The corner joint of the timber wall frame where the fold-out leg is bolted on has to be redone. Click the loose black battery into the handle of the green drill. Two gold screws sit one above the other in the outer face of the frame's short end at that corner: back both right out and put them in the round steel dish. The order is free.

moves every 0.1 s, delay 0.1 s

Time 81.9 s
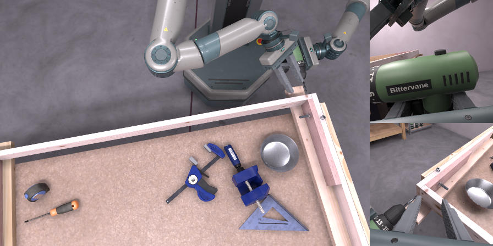C574 R594733349555565447430500428045e478694356 L580754387402499481481500598056e689749473

hold
hold
hold
R498499500
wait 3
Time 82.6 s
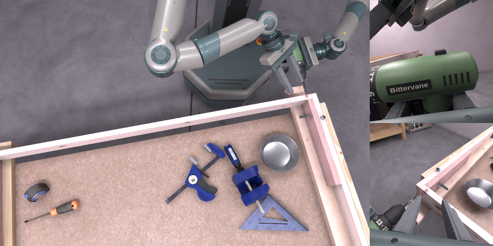C574 R594733349555565447430501428045e478694357 L580754387402499481481500598056e689749473

L500499500
L500499498
L500501495499501498500
L500501493
L500502493499501498500
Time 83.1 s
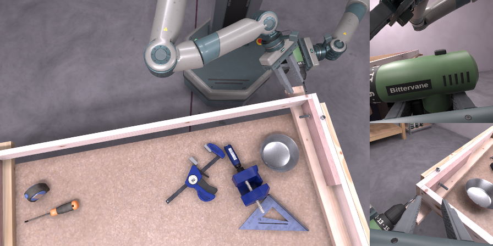C574 R594733349555565447430501428045e478694357 L581754386402499482482501598056e689749472

L500501494499501498500
L500500497
hold
hold
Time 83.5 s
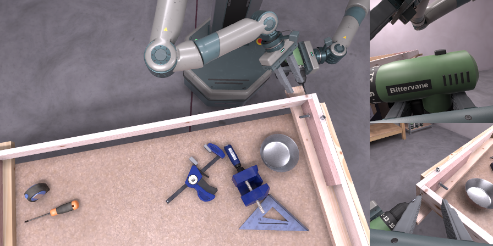C574 R594733349555565447430501428045e478694357 L581755384401499483483501599056e688751470

hold
L499499500
hold
L499498498
L499498497
L500498496
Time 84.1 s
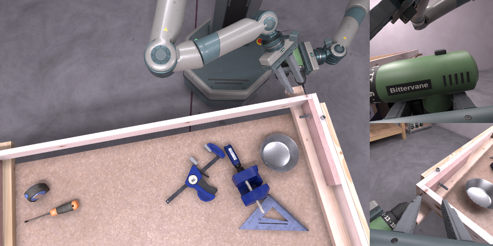C574 R594733349555565447430501428045e478694357 L581756383401499483483501599056e688751469

L500498497
L500498498
hold
hold
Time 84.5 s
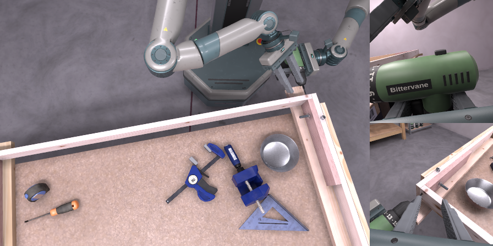C574 R594733349555565447430501428045e478694357 L581756382401499483483502599056e688751468

R499499499500495500500
R499500498500489501500
R499501495500479503500
R500501494501471505500e469462502
R499502491501466505500e470446501
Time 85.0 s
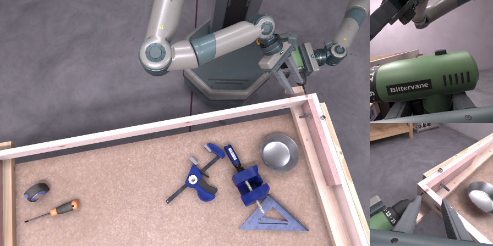C574 R594734348560566454439499421045e472691357 L581756382402499483483502598056e688751468

R499501491502465505500e481435499
R498500492502468504500e494432498 Le504497494
R498498493501473503500e504437498
R497498493501478502500e511453498
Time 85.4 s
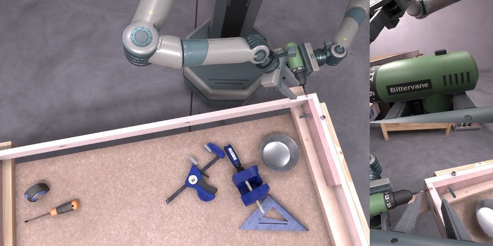C574 R594735345568571482476498403045e465671357 L581756382402499483483502598056e688751468

R497500493500480503500e510480498
R498505493501479503500e508511497
R500512495501478503500
R503519497501483502500
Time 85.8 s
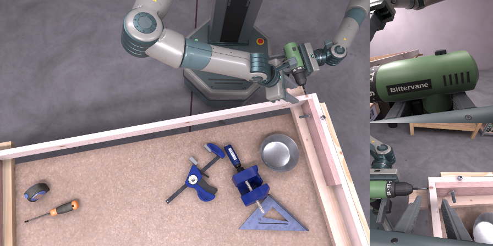C574 R594736342568573500501498400045e468661356 L581756382401499483483502598056e688751468

R505524498500489501500
R505525499
R504522500
R502516500
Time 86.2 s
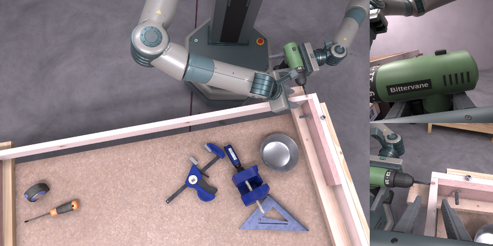C574 R595744340566574512518500402045e472672355 L581756382402499483483502598056e688751468

R501510501500500500460
R500504501500500500460
R500500501500500500460
R499499501500500500481
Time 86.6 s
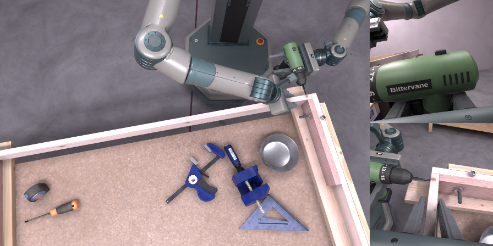C574 R596748340566574512518500402019e473676355 L581756382402499483483502598056e688751468

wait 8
R499499502 L500498499
R499499503 L500498498
R499499504 L501498496
L501498495
R499499505 L501498495500501498460
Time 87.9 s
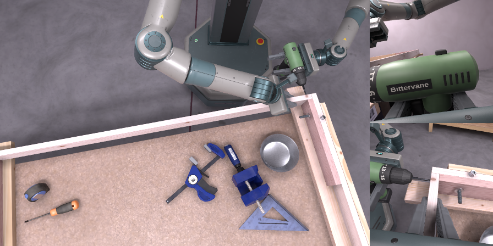C574 R596748340566574512518500402019e473676355 L581756382402499482482502598057e688751468

L501497496500501498460
L501496495499501498460
L502495493499501498490
L502496493499502499490
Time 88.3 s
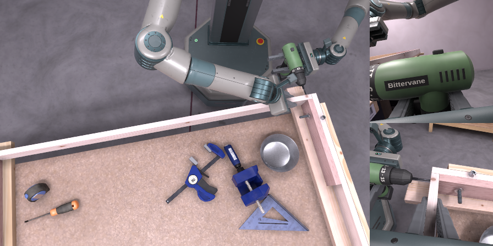C574 R596748340566574512518500402019e473676355 L581756382402500481481502598048e688751469

L502496493499503499490
L501495493499504499490
L501495493
hold
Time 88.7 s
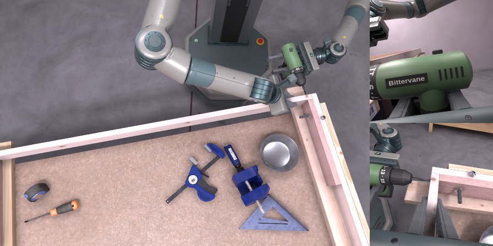C574 R596748340566574512518500402019e473676355 L581756382402500480480502598048e688751470

hold
hold
L501495493500504500510
L501495493500504500508
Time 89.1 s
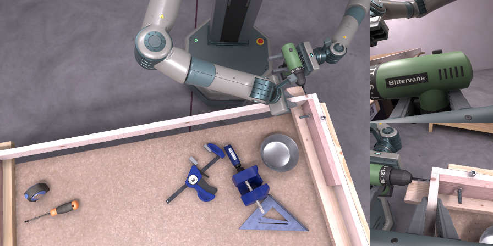C574 R596748340566574512518500402019e473676355 L581756382402500480480502598048e688751470

R498499506
hold
hold
L500497497
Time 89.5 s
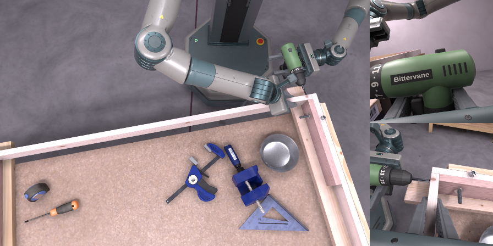C574 R596748340566574512518500402019e473676355 L581756381402499481481502598059e687751469

L500497497500502498506
hold
hold
L503497497
L506497497
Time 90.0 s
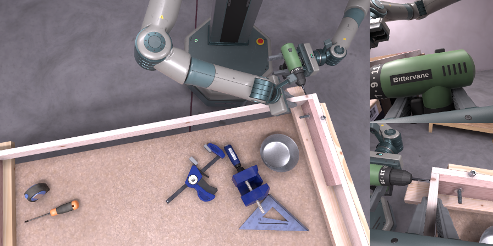C574 R596748340566574512518500402019e473676355 L581756381402499481481502598058e687751469

L508497498
R498499507 L508497498500503498490
L506497497
L504496495500502498460
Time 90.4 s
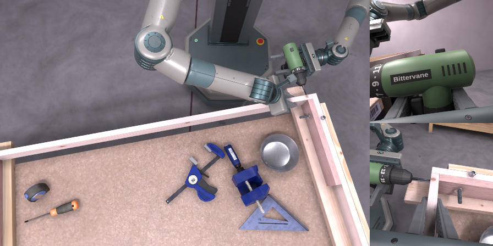C574 R596748340566574512518500402019e473676355 L583756382402499481481502598054e688751470

L502496495500502498490
L501495493500503498490
L501495493500504499490
L501496494500503499490
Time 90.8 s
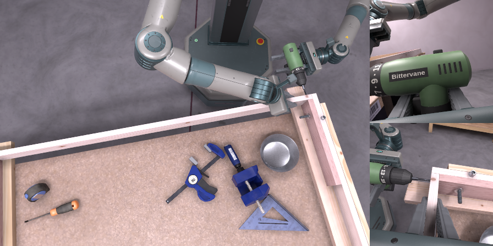C574 R596748340566574512518500402019e473676355 L584756382402500480480502598050e689750471

L501495493
hold
hold
hold
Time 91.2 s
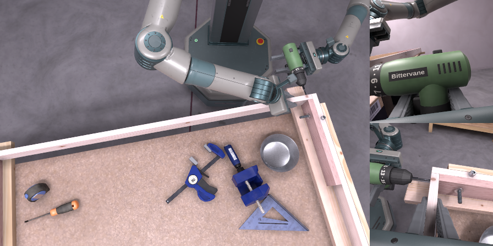C574 R596748340566574512518500402019e473676355 L584756382402500480480502598049e689749471

hold
hold
R498499508 L501495492
R497499509 L501495490500504500500
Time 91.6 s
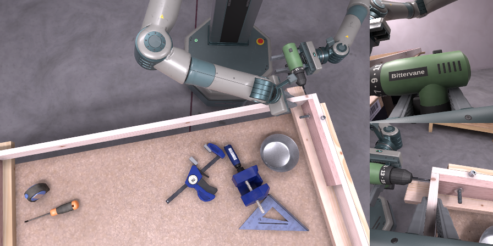C574 R596748340566574512518500402019e473676355 L584756382402501480480502598049e689749471

R497499511 L502495489
R497499513 L502495488
L502494487
R497499514
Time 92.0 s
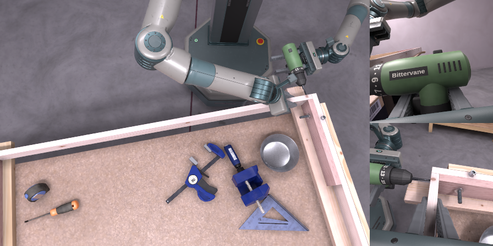C574 R596748340566574512518500402019e473676355 L584757382402501479479502598050e689749471

hold
hold
hold
hold
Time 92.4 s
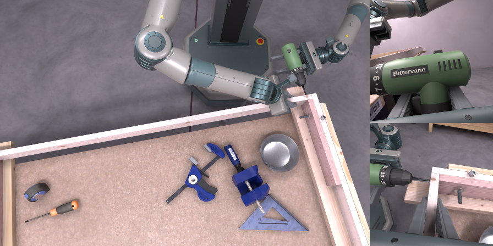C574 R596748340566574512518500402019e473676355 L584757382402502478478503598051e689749471

hold
R497499512 L501493491500506501510
R497499510 L501494493500506501504
R498499507 L499496499
